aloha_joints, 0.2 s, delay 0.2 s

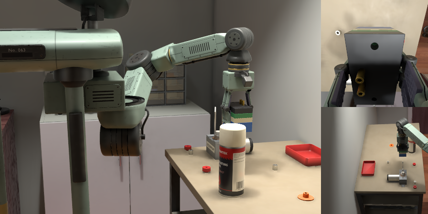R joints -75 113 63 112 57 104 43, 597 75 173, 0 0 -100, -100 -1 0, 56. Torso joints 597. Base. Camera 92 -1206 486, 20 96 -20, 98 -20 -1
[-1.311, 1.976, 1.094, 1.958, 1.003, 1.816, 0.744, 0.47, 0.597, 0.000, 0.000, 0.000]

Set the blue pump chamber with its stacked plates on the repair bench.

[-1.327, 1.892, 1.197, 2.082, 1.106, 1.718, 0.712, 0.39, 0.598, 0.000, 0.000, 0.000]
